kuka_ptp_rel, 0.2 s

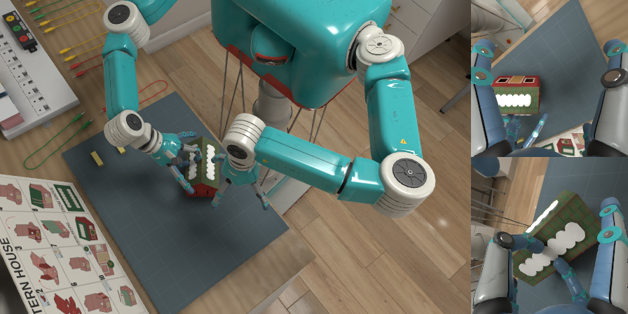R joints 77 15 -69 57 119 -79 95, 431 68 101, -48 48 -73, 52 -51 -68, 22, tips 0 -18 112, 82 0 119, 0 17 112, -82 0 118. L joints 81 62 -70 115 95 -89 -19, 412 216 174, 0 0 -100, -1 100 0, 126, tips 0 84 116, 84 0 116, 0 -84 116, -84 0 116. Torso joints 468. Base. Camera 707 453 1017, -35 -31 -88, -71 70 4

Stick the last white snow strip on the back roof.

R: PTP_REL {A1 -0.18, A2 -0.10, A3 -0.09, A4 0.06, A5 -0.14, A6 0.19, A7 0.00}
R: GRIP(7.2)
L: PTP_REL {A1 -0.02, A2 0.04, A3 0.00, A4 -0.01, A5 0.00, A6 0.02, A7 -0.05}
